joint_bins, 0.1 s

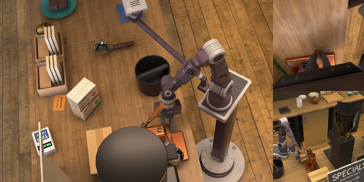R joints 2 10 -28 127 33 39 -102, 383 -107 36, 28 15 -95, -72 69 -10, 23. Camera 1114 429 1808, -39 -36 -85, -58 81 -8

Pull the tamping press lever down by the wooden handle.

132 135 128 119 127 145 131 140
